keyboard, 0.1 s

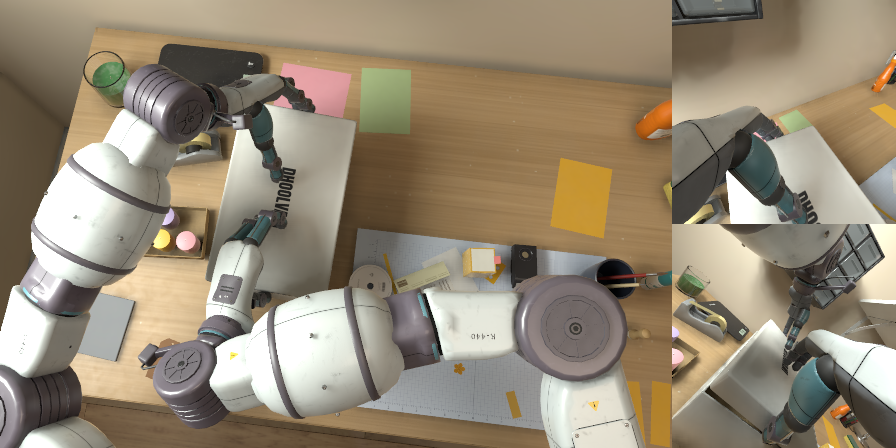R -113 850 156, 31 89 34, 11 -39 92, 105, tips 21 -5 153, 30 121 154, 6 120 154. L -78 836 361, 38 88 -28, -31 -17 -94, 119, tips 22 11 153, 30 -128 154, 6 -128 155. Camera 1026, 0 97 25, 100 0 0

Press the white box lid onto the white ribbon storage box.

R> f2 x15 L> f2 x16
